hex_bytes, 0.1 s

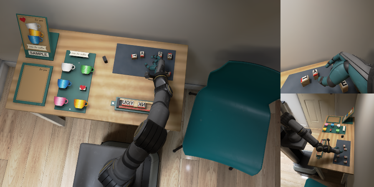R 53 1191 462, -61 61 51, 64 0 76, 20, tips 13 17 104, 13 62 105, 5 36 62. Base. Camera 2068, 1 97 25, 100 -1 0

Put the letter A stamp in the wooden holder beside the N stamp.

80E8418198C380977FC0D800800800800800800800800800800800800
